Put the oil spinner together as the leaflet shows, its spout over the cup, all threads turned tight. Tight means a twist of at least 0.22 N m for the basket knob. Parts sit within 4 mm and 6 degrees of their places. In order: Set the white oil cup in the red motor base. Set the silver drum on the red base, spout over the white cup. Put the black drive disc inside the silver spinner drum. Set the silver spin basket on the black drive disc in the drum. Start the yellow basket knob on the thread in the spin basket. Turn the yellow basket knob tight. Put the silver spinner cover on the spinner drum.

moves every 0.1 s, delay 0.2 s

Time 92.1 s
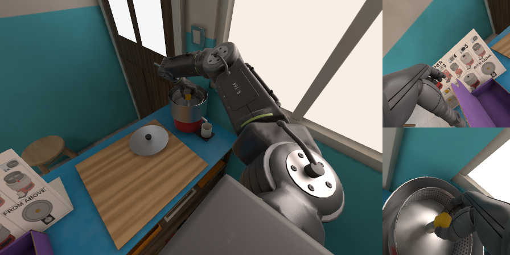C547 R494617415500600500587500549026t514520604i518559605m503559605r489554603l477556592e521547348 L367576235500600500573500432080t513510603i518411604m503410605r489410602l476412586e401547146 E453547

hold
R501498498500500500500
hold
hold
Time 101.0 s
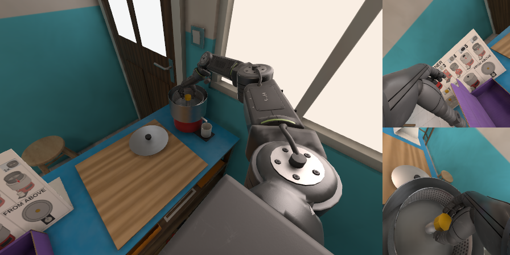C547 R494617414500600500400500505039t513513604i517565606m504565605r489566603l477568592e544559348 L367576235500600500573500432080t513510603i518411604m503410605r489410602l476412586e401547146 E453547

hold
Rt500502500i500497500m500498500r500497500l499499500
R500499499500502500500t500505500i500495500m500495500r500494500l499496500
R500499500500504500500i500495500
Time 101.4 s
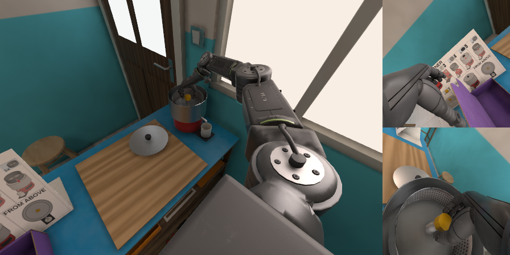C547 R494617414500600500400500505039t513513604i517565606m504565605r489566603l477568592e543560348 L367576235500600500573500432080t513510603i518411604m503410605r489410602l476412586e401547146 E453547

R500499500500505500500t500504500i500494500m500495500r500494499l500496500
R500499500500506500500t500503500i500494500m500495500r500494500l500496500
R500499499501507500500t499499500i500494500m500495500r500494500l500496500e508494500
R500500499501509500500i500500499m500498500r500495500l500495500
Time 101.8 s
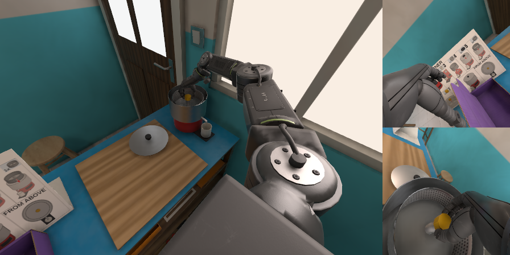C547 R494617415500600500400500508030t513517604i517560606m504560605r489560602l477564592e544559348 L367576235500600500573500432080t513510603i518411604m503410605r489410602l476412586e401547146 E453547

R501500499500522500500t500506499i500497499m500500499l500493500
R502500499500536499500t501513497i500495498m500500499
R502499499500547500500t502517496i500491498m500498499
R501499499501551501500t502514497m500496499
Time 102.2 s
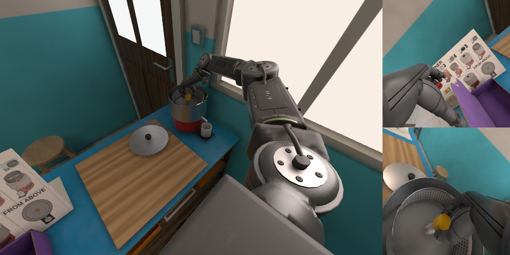C547 R494617415501600500404501527028t512517604i518558605m504558605r489553602l477557592e551556347 L367575235500600500573500432080t513510603i518411604m503410605r489410602l476412586e401547146 E453547

R500499499501553501500i499489498m500495499
R500500499500554501500e504493499
R500499499501556501500
R500499500501561500500i499489497
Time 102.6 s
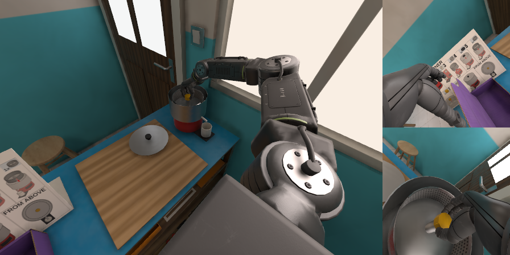C546 R494617415501600499436501577026t513520604i518559606m503559605r489553602l477554592e557551345 L367575235500600500573500432080t513510603i518411604m503410605r489410602l476412586e401547147 E453547

R501499500501566500500
R501500500501570499500
R501499500501572499500e440497511
R501500499501573499500e429498509
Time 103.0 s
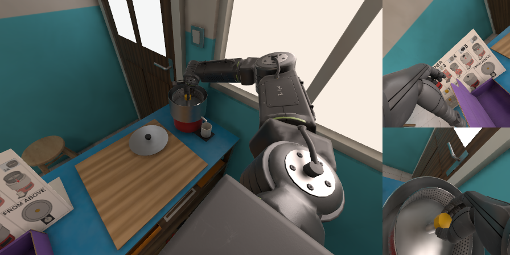C547 R493617415499600499502501600026t513520604i518558606m503559605r489553602l477554592e549551347 L367575235500600500573500432080t513510603i518411604m503410605r489410602l476412586e401547146 E453547

R502502498500572498500e414491502 Le499499500
R501500498500556498500e424492497
R500497498500533499500
hold
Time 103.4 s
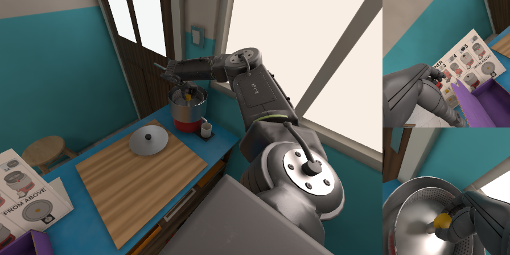C546 R494618416499600499576501565026t514520604i518558605m503558605r489553602l477554592e525548349 L367576235500600500573500432080t513510603i518411604m503410605r489410602l476412586e401547147 E453547

R501498498500504500500
hold
hold
R501499498500497500500t502508499i499494499m500497499
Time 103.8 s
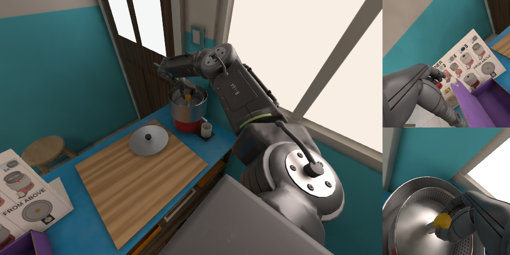C547 R494617415500600500587500549026t513520604i518558605m503558605r489553602l477554592e520548348 L367575235500600500573500432080t513510603i518411604m503410605r489410602l476412586e401547146 E453547

R501499498500492500500t500502500i500498500m500499500
R501498498500480500500t500499500i500501500m500501500r500501500l500501500
R500499498499466500500t499499500i500501500m500502500r500502500l500502500
R500500497499453500500t499498500i500502500m500502500r500503500l500503500e550497501
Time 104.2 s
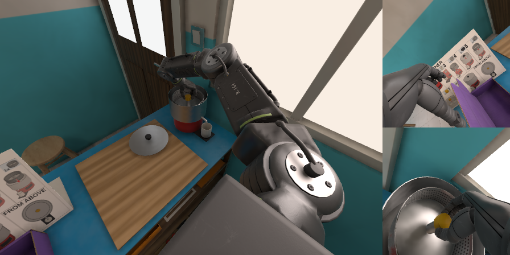C547 R494617415500600500584500554027t514519604i518559606m503559606r489553602l477554592e523546349 L367576235500600500573500432080t513510603i518411604m503410605r489410602l476412586e401547146 E453547

R500500497500444501500t499498500i500502500m500503500r500503500l500503500e561507499
R501499498500440501500t499495500i500506500m500505500r500508500l500508500e566515494
R501498499501438501500t500496500i500505499m500505500r500510500l500511500
R501498499501437501500i499504499
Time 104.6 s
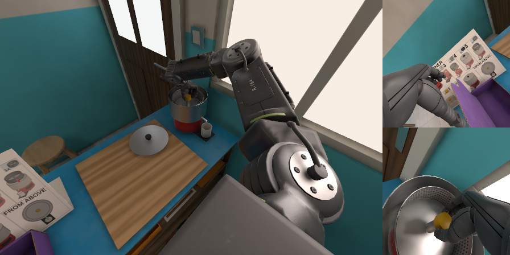C547 R494618415500600499543501590033t513517604i518562606m503562606r489556602l477558592e542547349 L367576235500600500573500432080t513510603i518411604m503410605r489410602l476412586e401547146 E453547

R501498499500438501500i499501500m500501500
R501499499500440501500
R502499499500443501500i500499500
R502498500501445502500
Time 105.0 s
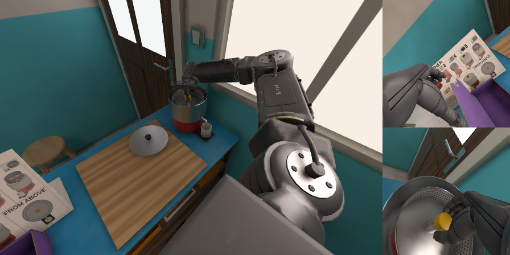C547 R493618414501600499470502595041t513513604i517567605m503566606r489565602l477568592e556551346 L367576235500600500573500432080t513510603i518411604m503410605r489410602l476412586e400547147 E453547

R502498501500446502500
R501498501500445502500
R500498501500441502500
R499499499501448502500
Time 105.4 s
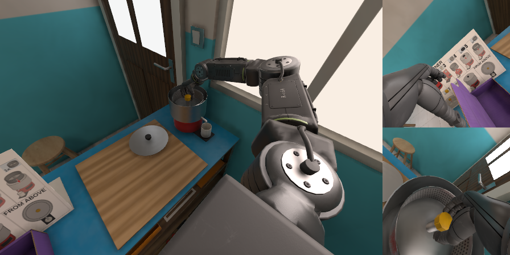C547 R494618415502600499418502557040t513513604i518566605m503566606r489565602l477568592e554555346 L367576235500600500573500432080t513510603i518411604m503410605r489410602l476412586e400547147 E453547

R498499497501466503500
hold
hold
hold
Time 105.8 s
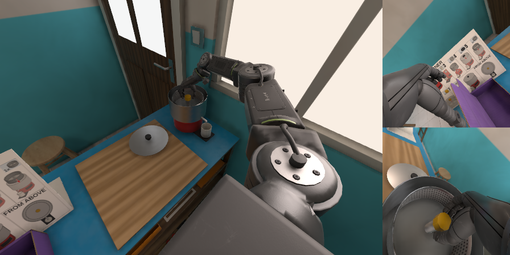C547 R494618415500600500400500507040t513513604i518566605m503566606r489565602l477568592e543560348 L367576235500600500573500432080t513510603i518411604m503410605r489410602l476412586e401547146 E453547

R501499499500500499500
hold
hold
R501500499500502500500t500502500i500498500m500497500r500498500l500499500
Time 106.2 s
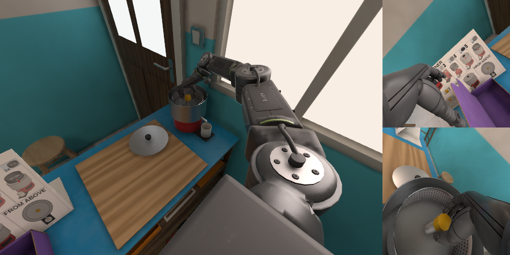C547 R494617415500600500400500505040t513513604i518566605m503566606r489565602l477568592e542560348 L367576235500600500573500432080t513510603i518411604m503410605r489410602l476412586e400547147 E453547

R501499498500504500500t500505500i500495500m500494500r500495500l500496500
R501499498500505500500
R501499498500506500500t500504500i500495500m500494500r500495500l500496500
R501499499500507500500t500504500i500495500m500494500r500495500l500496500e507495499
